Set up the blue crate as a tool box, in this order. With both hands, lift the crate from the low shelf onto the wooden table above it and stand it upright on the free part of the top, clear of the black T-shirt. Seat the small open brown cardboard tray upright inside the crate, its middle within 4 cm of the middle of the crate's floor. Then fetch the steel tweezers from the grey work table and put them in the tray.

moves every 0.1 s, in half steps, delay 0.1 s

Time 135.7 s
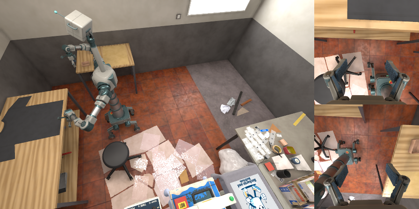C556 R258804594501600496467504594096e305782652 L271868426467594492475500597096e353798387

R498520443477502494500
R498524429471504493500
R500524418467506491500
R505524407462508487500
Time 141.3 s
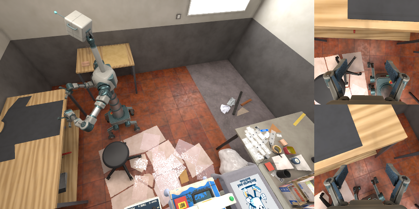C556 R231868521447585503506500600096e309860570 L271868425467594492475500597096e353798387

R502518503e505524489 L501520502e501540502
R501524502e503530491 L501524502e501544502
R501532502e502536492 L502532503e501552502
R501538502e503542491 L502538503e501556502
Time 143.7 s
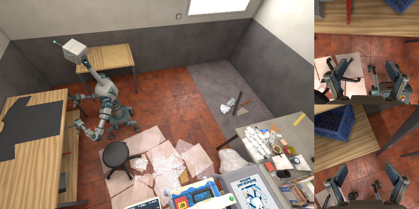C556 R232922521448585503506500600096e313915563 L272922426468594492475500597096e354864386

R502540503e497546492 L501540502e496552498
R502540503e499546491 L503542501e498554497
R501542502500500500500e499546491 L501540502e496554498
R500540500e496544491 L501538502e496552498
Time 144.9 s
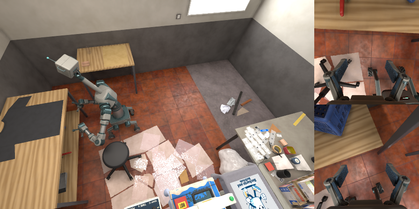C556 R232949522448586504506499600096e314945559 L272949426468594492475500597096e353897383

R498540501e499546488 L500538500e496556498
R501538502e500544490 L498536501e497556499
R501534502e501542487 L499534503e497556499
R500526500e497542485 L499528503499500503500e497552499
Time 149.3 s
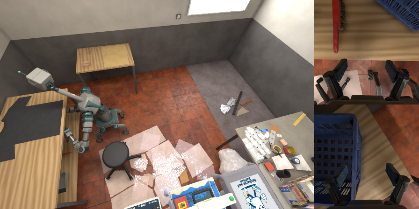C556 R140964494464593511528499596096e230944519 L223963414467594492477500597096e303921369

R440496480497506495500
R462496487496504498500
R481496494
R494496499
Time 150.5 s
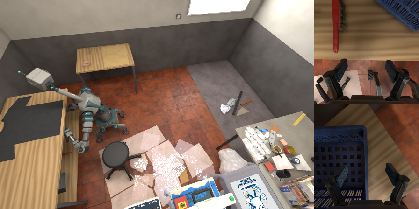C556 R129969490468594511533500594091e217931516 L223963414467594492477500597096e303921369

R505536497498500501465
R506528498498500501500
R504514499
R503502501
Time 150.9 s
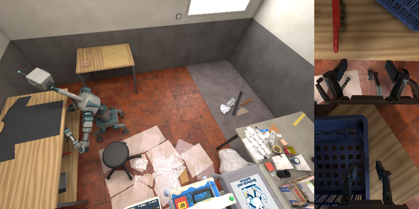C556 R129977489468594511533500594050e219933516 L223963414467594492477500597096e303921369

R501496502
R501498502500500500460
R501496502500500500460
R501496502500500500460
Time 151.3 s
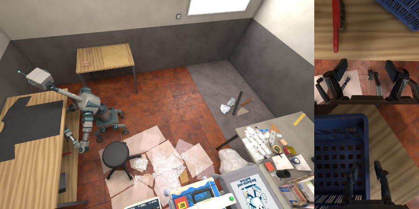C556 R129977489468594512533500594034e219933516 L223963414467594492477500597096e303921369

R501496502500500500475
hold
hold
hold
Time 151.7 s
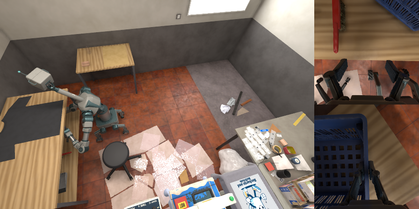C556 R129977489468594512533500594010e219933516 L223963414467594492477500597096e303921369

hold
R516496506500494500500
R532496507500488500500 L500498500
R546496510500482500500 L499498498
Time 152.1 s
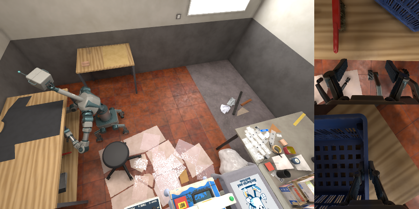C556 R131977489467594511532500595010e220934517 L223963414467594492477500597096e303921369

R554496512500478500500
R556496515500478500500 L500496500
R555496513502480499500 L499498498
R555496513503480501500e537534523
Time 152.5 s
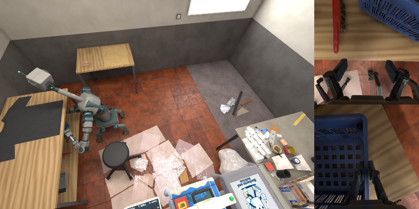C556 R142977492466594506518501598010e230944519 L222963413467594492477500597096e303921369

R557496512501478502500 L499498498500498500500
R555496513500478500500 L500498500
R555496513500478500500 L499498498
R555496513503480501500
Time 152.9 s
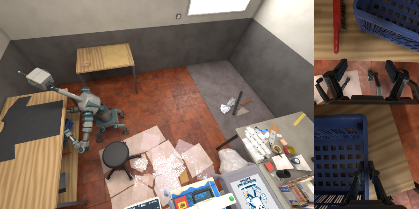C556 R154977494466594501504501600010e240952524 L222963413467594492476500597096e303921369

R555496513503480501500 L501498497
R555496513500480500500 L499500498
R555496513500478500500 L499500498498498501500
R555496513500478500500
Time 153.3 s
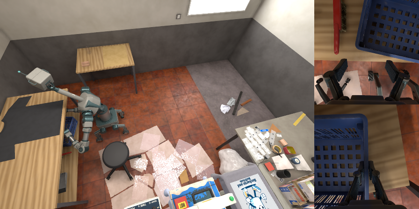C556 R166977497466594496490501599010e249957529 L221964412467594492476500597096e303921369

R552496513500480500500 L500498500
R543498510503484501500
R530496509503488501500
R516496506
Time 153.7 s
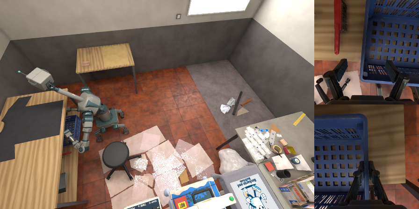C556 R176977499467594492478500597010e257961534 L221964411467594491475500597096e303921369

R507496503500496500500
L500496500
hold
hold
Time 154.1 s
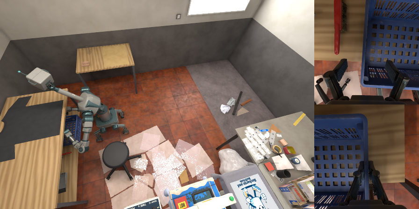C556 R177977499467594492476500597010e259961535 L221964411467594491475500597096e303921369

hold
hold
L499496503
hold
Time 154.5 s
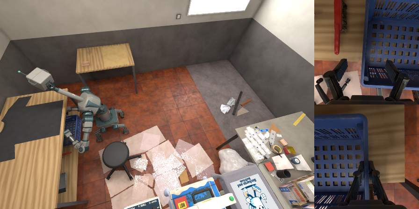C556 R177977499467594492476500597010e259961535 L221964411467594491475500597096e303921369

hold
hold
L502512499
L503530498500500500460
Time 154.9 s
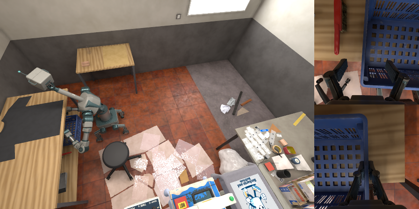C556 R177977499467594492476500597010e259961535 L221964411467594491475500597096e302921370

L504540495500500500460
L504540495500500500460
L505536497500500500465
L503528498
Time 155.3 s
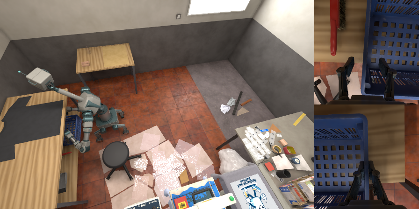C556 R177977499467594492476500597010e259961535 L221974410467594492475500597056e305923370

L502516499
hold
hold
L501494502500500500460
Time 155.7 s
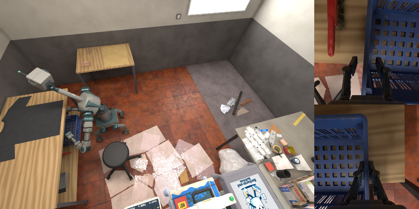C556 R177977499467594492476500597010e259961535 L221977410467594492475500597050e306924371

L501496502500500500460
L501496502498500501460
L501496502498500501475
hold
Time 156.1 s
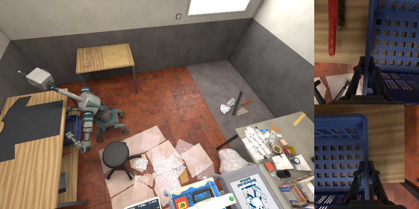C556 R177977499467594492476500597010e259961535 L222977409467594491475501597010e306924371

hold
L498496504503498501500
hold
hold
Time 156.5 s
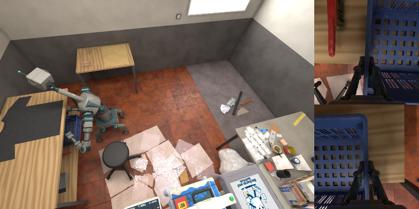C556 R177977499467594492476500597010e259961535 L222977410467594492477501597010e306924371

R505478504 L501476509
R511462509 L507460514
R531464517 L527460522
R554480526 L549476529
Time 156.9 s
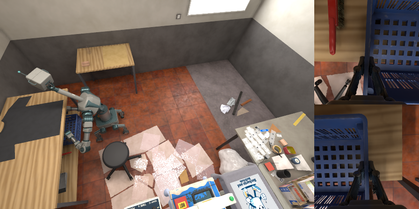C556 R178973501467594492476500597010e258961535 L223973411468594492477501597010e306923370

R556492525 L548488528
R540494516 L533492521
R523496509 L517492510
L505492507
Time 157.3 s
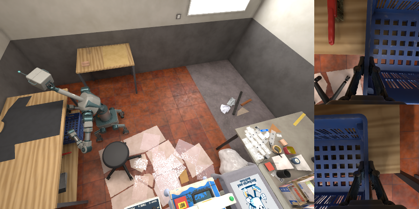C556 R188972505467594492476500597010e266963538 L233972416468594492477501597010e311922370

hold
hold
hold
B494501500
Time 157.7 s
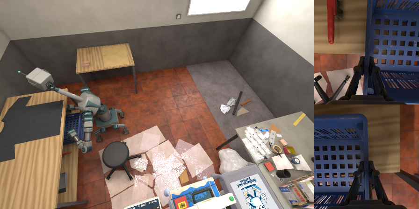C556 R188972506467594492476500597010e266963539 L233972416468594492477501597010e311922369

B482502500
L499488503501496504500 B470502500
B459503500
B450504500
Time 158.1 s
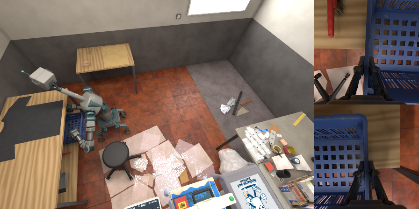C556 R197972508467594492476500597010e273963540 L242972418468594492477501597010e318922371

R504492499 B442505499
B438505499
B435505500
B436505500
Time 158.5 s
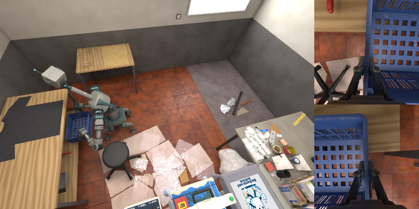C556 R221972514467594492477500597010e297963546 L266972424468594492478501597010e341922377

B440505500
B447504500
B456504500
B466503500
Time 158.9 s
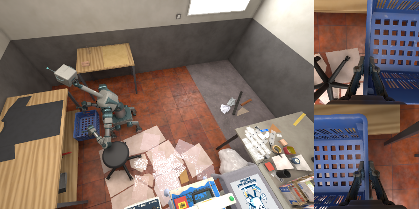C556 R246972520467594492477500597010e322963552 L291972430468594492478501597010e366922383

B478502500
B490501500
hold
hold
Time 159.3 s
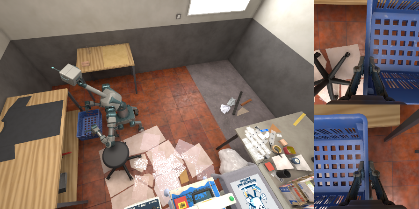C556 R254972522467594492477500597010e332963555 L298972432468594492478501597010e376922385

hold
hold
hold
hold
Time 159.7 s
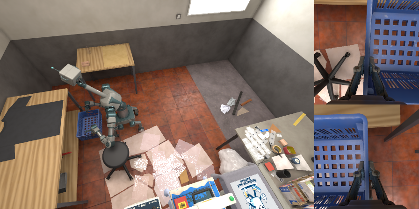C556 R253972522467594492477500597010e332963554 L298972432468594492478501597010e376922385

R502488499 L497486502
R502482499e496490498 L497480502e502498506
R502472499e497480499 L497472502e504494509
R502464499499498503500e499472498 L497464502501496504500e505486511
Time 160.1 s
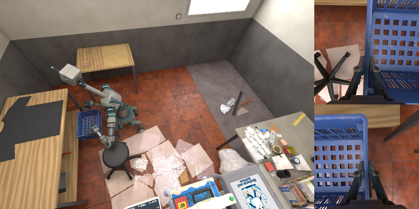C556 R253970521467594492477500597010e331962554 L298971432468594492478501597010e376922386

R502462499e500466500 L497458502e504478509
R502456499498498501500e500460500 L497454502e505472511
R503450501e500454500 L498448504501496504500e505468511
R502444499e499452498 L498442504e505464511
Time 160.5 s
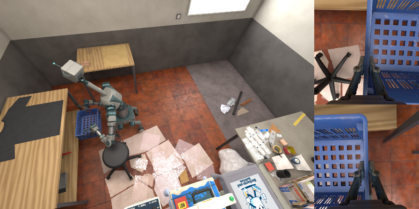C556 R253962521466594492477500597010e331955554 L297963432467594492478501597010e378917387

R502440499498498501500e496450498 L497436502e504462509
R504440499e496450498 L498438501e504460509
R504446499e499452498 L499444503e504462509
R503450501e500454500 L498450504e504462509
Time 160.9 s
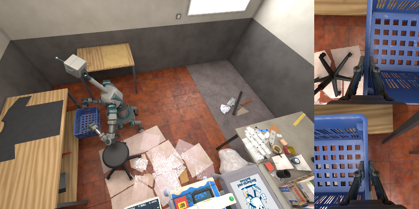C556 R252951521466594492477500597010e331945554 L297951432466594491478501597010e379908389

R503454501e501454502 L498452504e502464511
R504452499e501452502 L498450504e504462509
R504450499e501452502 L499448503e504462509
R504452499e501452502 L499450503e504462509
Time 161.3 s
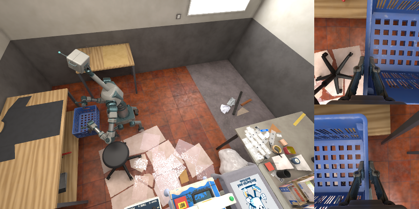C556 R252941521466594492476500597010e332934554 L297942432466594491477501597010e380899391

R504454499e501452502 L498450504e501462509
R503450501e500452500 L498448504e501462509
R503450501e500452500 L498450504e501462509
R504454499e501454502 L499452503e504462509
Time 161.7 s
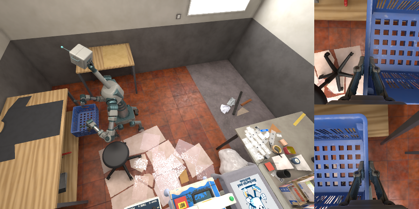C556 R252932521466594492476500597010e332924554 L297933432466594491477501597010e381890392

R504456499e501454502 L499454503e504464509
R504452499e500452500 L499450503e501462509
R504452499e500452500 L499448503e501460509
R504454499e500452500 L501450504e501462509
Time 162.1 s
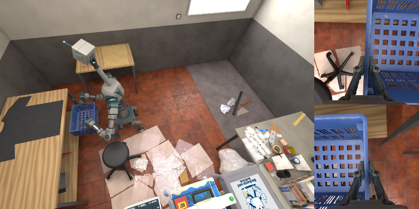C556 R253923521466594492476500597010e333914555 L297924431466594491477501597010e382881394

R503452501e500454500 L499450506e498462508
R503450501e497454499 L498450504e500462507
R504454499e500454500 L499452503e500464507
R504456499e500454500 L499454503501496502500e501464509
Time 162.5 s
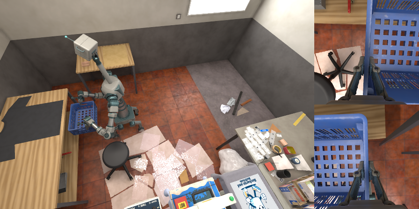C556 R253914521466594492476500597010e333904555 L297915432466594491477501597010e383872395

R504452499e500452500 L498450504e498462508
R504452499e500452500 L498450504e500462507
R504454499e500454500 L501450504e500462507
R504456499e500454500 L501454504501496502500e500464507
